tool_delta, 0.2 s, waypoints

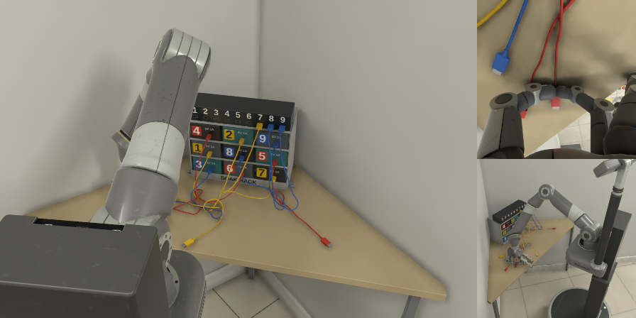R -308 952 1012, -4 100 -3, 36 -1 -93, 0, tips 0 -13 157, 30 123 159, 0 8 159, -30 122 159. Base. Camera 955, 0 59 81, 100 1 0

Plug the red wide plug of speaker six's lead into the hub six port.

R500500496500500500501t500502499i500493506m500496498r500493506 B500500500
